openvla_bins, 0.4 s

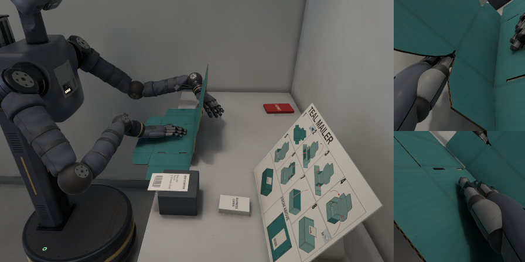R -139 60 1233, 34 74 58, 86 -49 12, 30, tips 55 104 75, 27 143 97, 4 154 101, -18 145 98, -40 123 83. L 43 -49 1304, 17 98 12, -32 -6 95, 29, tips 53 -104 75, 27 -143 97, 5 -153 102, -17 -145 98, -40 -122 87. Base. Camera 1380, -1 -86 -51

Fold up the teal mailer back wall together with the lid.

128 128 128 128 128 128 38 128 128 128 128 128 128 128 127 129 128 128 128 128 127 131 92 132 131 128 138 133 80 129 128 127 128 128 128 128 128 128 128 128 128 128 128 128 128 128 128
